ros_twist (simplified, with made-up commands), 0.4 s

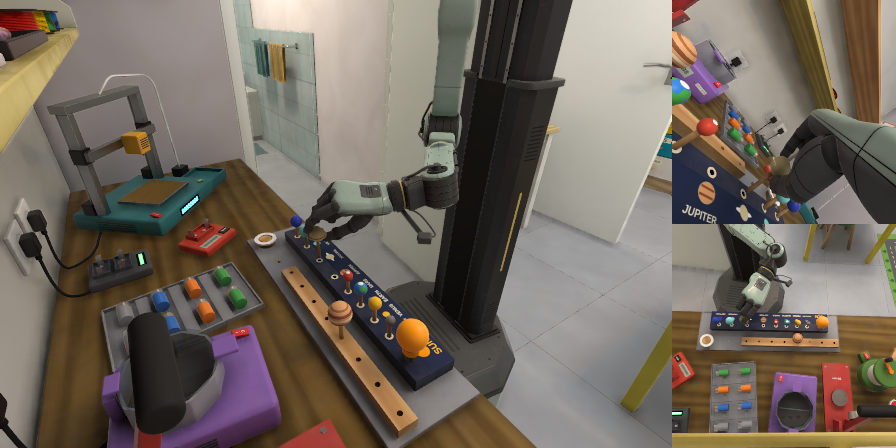R 502 172 113, 55 -45 -71, 79 -1 61, 16, tips 19 32 149, 20 82 150, 8 53 82, -13 50 72. Camera 711 796 520, -32 -80 -51, -92 38 -2

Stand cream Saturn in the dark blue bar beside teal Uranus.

twist: {linear: {x: -0.007, y: 0.001, z: -0.010}, angular: {x: 0.00, y: -0.09, z: 0.00}}
gripper: {position: 0.001}
thumb: {thumb_x: 0.000, thumb_y: 0.000, thumb_z: 0.000}
index: {index_x: 0.000, index_y: 0.000, index_z: 0.000}
middle: {middle_x: 0.000, middle_y: 0.000, middle_z: 0.000}
ring: {ring_x: 0.000, ring_y: 0.000, ring_z: 0.000}
